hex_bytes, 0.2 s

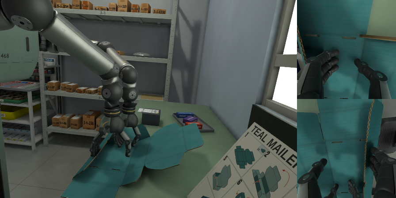R -113 367 641, 3 100 -2, -99 4 11, 111, tips 0 -61 145, 23 68 146, 0 68 146, -23 69 146. L -71 397 780, 0 100 0, 99 0 -12, 39, tips 0 29 145, 23 -28 147, 0 -28 147, -23 -28 147. Base. Camera 1218, 2 23 97, 100 -7 0

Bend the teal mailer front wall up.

7FA8577C58448017FC2EA80080D8018007F3800800800800800800800800800800800800800AB3800800800800800800800800800800800800800800800
